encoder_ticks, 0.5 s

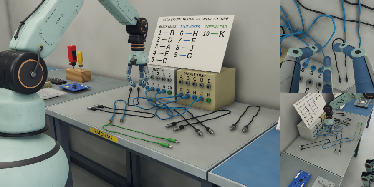R joints -9 32 86 -2 54 -81, 539 91 110, 0 0 -100, -3 100 0, 29, tips 0 -23 147, 20 11 146, -20 11 147. Torso joints 272. Base. Camera -370 -846 415, 67 69 -26, 71 -70 -4
1940,2409,3024,2030,2665,1123,29,0,-23,147,20,11,146,-20,11,147,272,0,0,2048

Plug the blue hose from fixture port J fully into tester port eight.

1942,2415,3016,2031,2664,1121,30,0,-23,147,19,12,146,-20,11,146,272,0,0,2048
